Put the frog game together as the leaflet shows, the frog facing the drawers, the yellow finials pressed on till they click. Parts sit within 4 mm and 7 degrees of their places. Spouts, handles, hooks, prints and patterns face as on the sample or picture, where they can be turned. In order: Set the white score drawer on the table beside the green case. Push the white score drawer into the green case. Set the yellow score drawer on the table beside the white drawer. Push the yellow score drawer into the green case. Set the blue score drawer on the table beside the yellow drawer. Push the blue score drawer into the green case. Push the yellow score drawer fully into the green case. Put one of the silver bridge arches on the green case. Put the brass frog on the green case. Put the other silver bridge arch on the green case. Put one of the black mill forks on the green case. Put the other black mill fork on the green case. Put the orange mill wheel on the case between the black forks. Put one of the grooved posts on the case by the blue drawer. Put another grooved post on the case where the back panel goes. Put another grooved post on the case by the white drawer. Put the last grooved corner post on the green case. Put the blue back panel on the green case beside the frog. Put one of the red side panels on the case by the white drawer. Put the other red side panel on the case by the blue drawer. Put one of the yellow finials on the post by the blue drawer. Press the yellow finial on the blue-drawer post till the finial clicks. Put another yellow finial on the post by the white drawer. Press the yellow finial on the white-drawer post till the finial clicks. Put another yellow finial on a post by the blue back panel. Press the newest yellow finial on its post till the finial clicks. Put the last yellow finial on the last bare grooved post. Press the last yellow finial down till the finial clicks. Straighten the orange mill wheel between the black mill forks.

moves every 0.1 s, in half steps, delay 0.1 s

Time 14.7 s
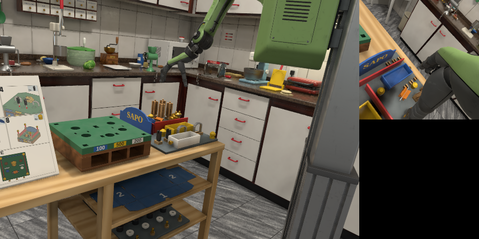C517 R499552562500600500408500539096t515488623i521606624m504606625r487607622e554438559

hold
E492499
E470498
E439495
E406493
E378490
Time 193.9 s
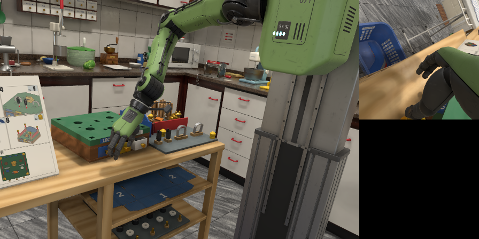C517 R465596465479594526459516410068t514505624i524589626m506588626r490540566e493493524

R503526503490498503500
R500520503493500504500
R489512509497504503500
R479504515500508500500
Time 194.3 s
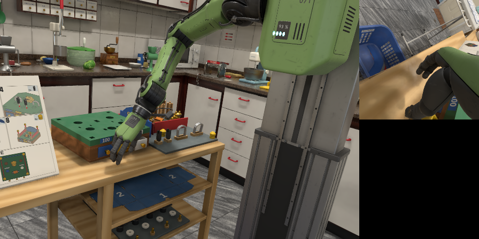C517 R465601466477595521459510409068t515505624i524589626m506588626r490540566e502501528

R476502517502508499500
R479500515502506499500
hold
R497500503501502502500
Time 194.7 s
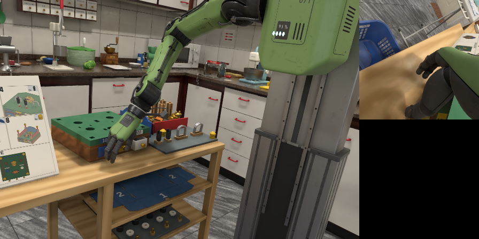C517 R460602470479595523455511412068t516505624i524589626m506588626r490540566e500499527

hold
R500500500500500500500
hold
hold
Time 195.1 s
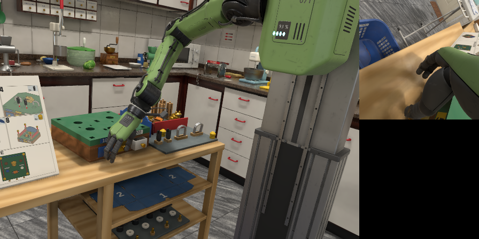C517 R460602470479595523454511412068t516506624i524589626m506588626r490540566e500500527

R500490500503500497500
R499480498507502496500t498499500
R497470497513504497500
R502468499517506499500
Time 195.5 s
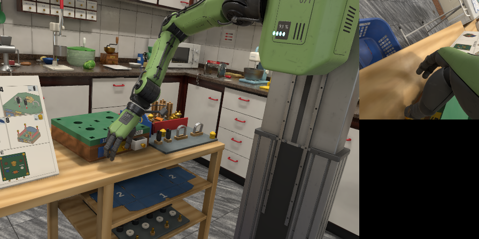C517 R460599470480594527453515413068t516506624i524589626m506588626r490540566e496496526

R511474507517514502500
R521484519515522503500t501500500
R531492531512528505500
R536498538509532505500
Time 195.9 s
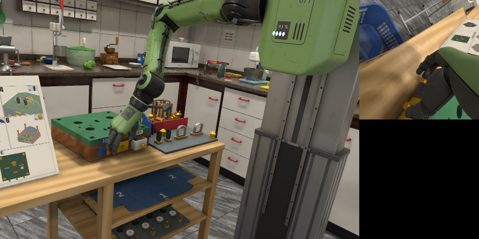C517 R463594473483590540443525422069t515505624i524589626m506588626r490540566e487488521

R543500537509534505500
R548502536511532504500
R554504531511532501500
R560504529512532498500
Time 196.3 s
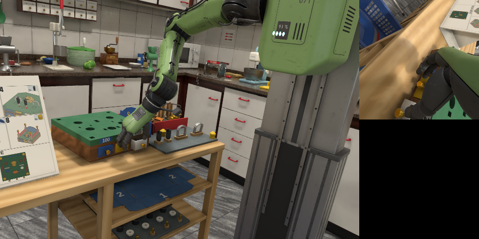C517 R473594481492586550425528440069t515505624i524589626m506588626r490540566e499496527

R560504523510530497500
R558504517512526495500
R553504514511524494500
R547504510508520494500
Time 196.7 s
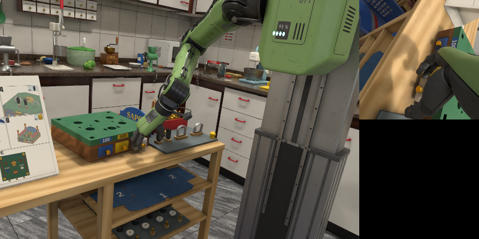C517 R486595486506582557415534460069t515505624i524589626m506588626r490540566e515507531

R535510505505514493500
R523518502503510495500
R511514501
hold
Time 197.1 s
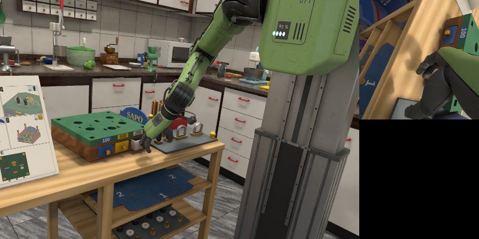C517 R493598487515579559413538470069t515505624i524589626m506588626r490540566e525515530

hold
R497500503
R494500508501498502500
R487500513500496503500
R481500518500494503500
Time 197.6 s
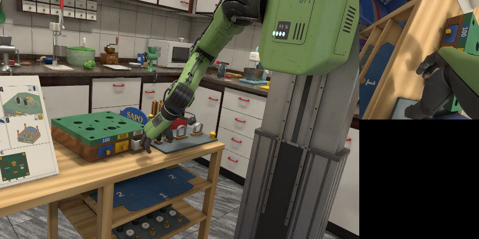C517 R493598488515579559413538470069t515505624i524589626m506588626r490540566e525515530

R481500521500494503500
R481500518500494503500
R484500515
R487500513501496502500
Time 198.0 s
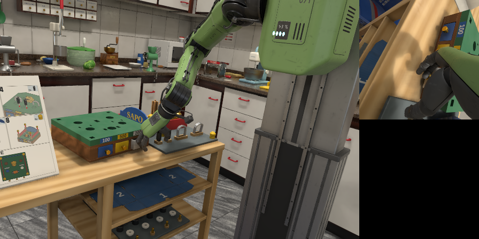C517 R488598492510580559413536466068t515505624i524589626m506588626r490540566e518508532

R492500506
hold
hold
R498500501
R497500503498500501500
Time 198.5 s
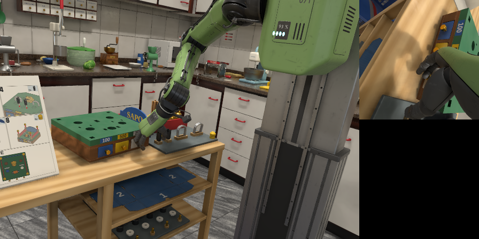C517 R486598494509580560414536465068t515505624i524589626m506588626r490540566e516505532

R497500503
hold
hold
R498490501m499502500
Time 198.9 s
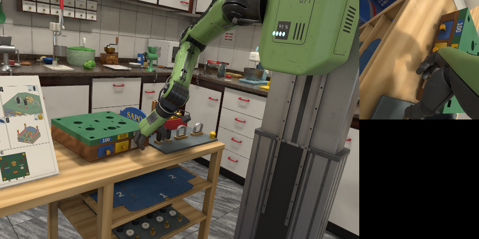C517 R486598494508580559414535464068t515505624i524589626m507587625r490540566e515504532

R498480501501500502500
R498478501501500502500
R498478501501500502500m498503500
R500476500503500503500m499501500
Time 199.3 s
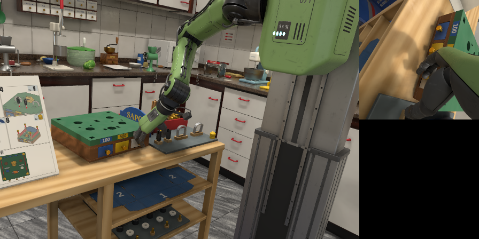C517 R486595494507580560413535464068t515505624i524589626m507588625r490540566e510500532

R503476497
R503486497503502503500m501499500
hold
R501500502
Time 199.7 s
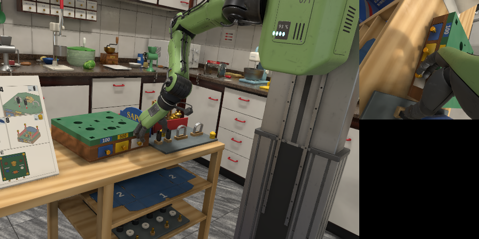C517 R486591494506579561413533465069t515505624i524589626m506589625r490540566e504495530

hold
hold
hold
Rt500498500i499502500m499494499
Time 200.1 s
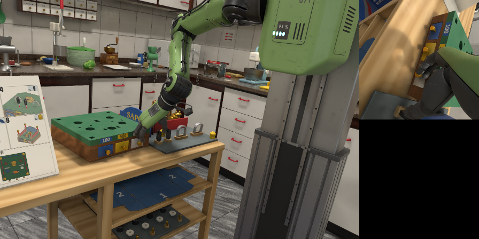C517 R486591494506579561412533465069t515505624i524589626m506589625r490540566e504495530

Rt500493500i497508500m498478490
Rt500487500i494513499m499463473
Rt500486499i493513498m500464460
Rt500490498i497509498m499479464
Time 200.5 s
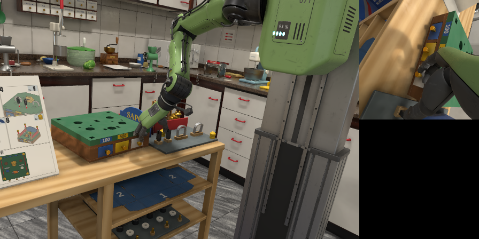C517 R486591494506579561412533465068t515498625i521597626m507564614r490540566e504495530

Rm500494479
Ri498501499m501499491
Rt500499500i498500500m501499495
hold
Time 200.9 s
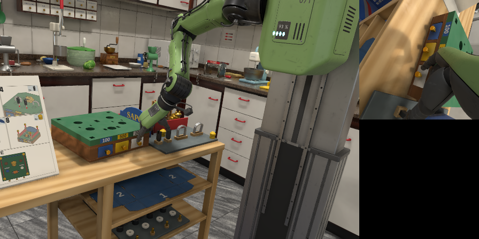C517 R486591494506579561412533465072t515488623i517606624m505545578r490540566e504495530

hold
R502494499e500492500
R502478499e497478500
R500464500e494462499
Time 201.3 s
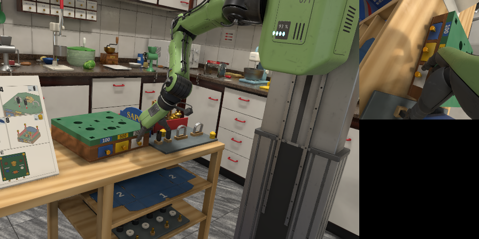C517 R486590494506579561412533465072t515488623i515606624m506543574r490540566e504495530

R500456500e489450496
R500456500e493454498
R500466500e514470504
R500484500e517490504
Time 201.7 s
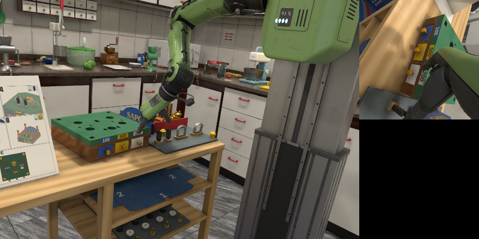C517 R486581494506579561412533465072t515488623i515606624m506543574r490540566e502485530

Re507500502
hold
hold
hold
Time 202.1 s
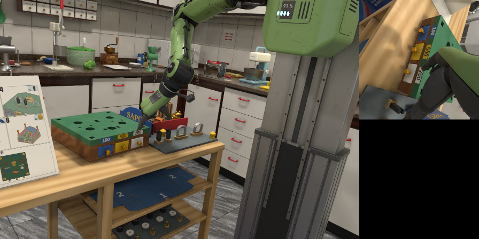C517 R486579494506579561412533465072t515488623i515606624m506543574r490540566e504484530

R496484493504496502500t500503501i500497501
R492470484505490503500t500511502i500489502
R482478468498482501500t500511501i500489501
R473492455493476498500t500512500i500487500
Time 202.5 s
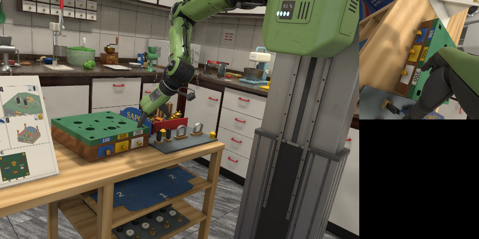C517 R485576493503578563413533463065t515492624i515601625m506543574r490540566e501483529

R466500445489470496500t500510500i500490500
R463502440487468497500t500504500i500495500
R462504438487468500500t500502500i500498500
R462504435490468503500t500510500i500490500m500500499r500500499
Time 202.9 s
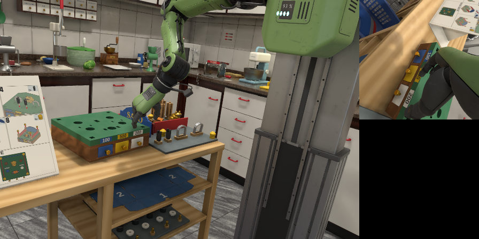C517 R478576482492582557424531444045t515505625i515587625m506543574r490540566e495481526

R461504436489468506500t500502500i500499500m500501500r500500501
R460506435489470509500t500510500i500491500m500500499r500500499
R461506434490470510500t500498500i500504500m500500501r500500501
R461506434489470512500
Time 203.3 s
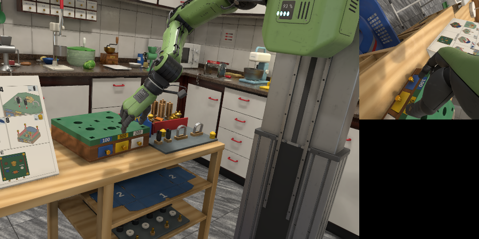C517 R469577468476585547438524425037t515510625i515582626m506544574r490540566e502491527

R460504432490472513500
R459504431491472515500
R460504432491472518500
R461504434492472519500
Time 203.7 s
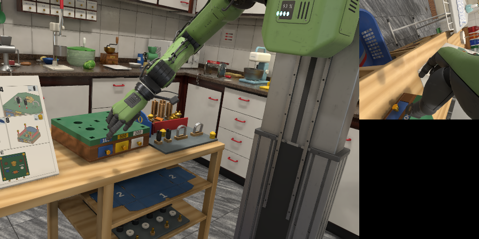C517 R460578453459585534454513412041t515509625i515585626m506543575r490540566e511507524

R465504438494476518500
R470502444494480518500
R475502453494484515500
R480504462496486514500
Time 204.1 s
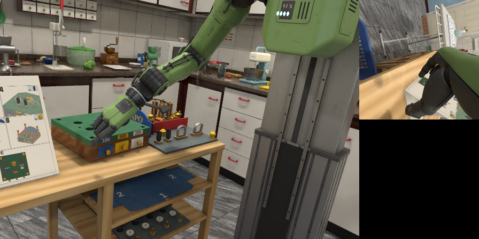C517 R452579439443580521469503405041t515509625i515585626m506543575r490540566e517520516

R488502479
R496500493
hold
hold
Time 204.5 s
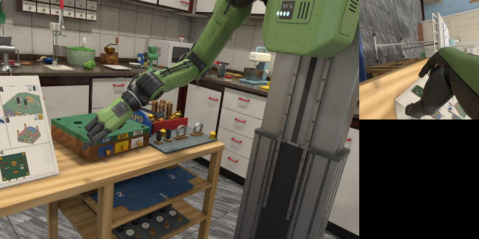C517 R449579434438576516475500403041t515509625i515585626m506543575r490540566e519525512

B499500499
B495500493
B486500481
R501498504 B475501468
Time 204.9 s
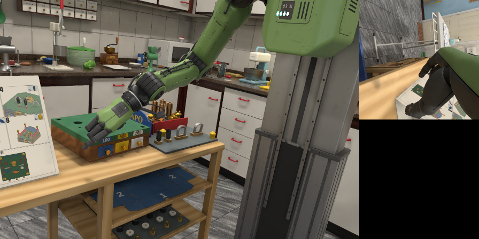C517 R449579436438577517474500403041t515509625i515585626m506543575r490540566e521525513

B466501458
B459501451
B453502441
B449502433
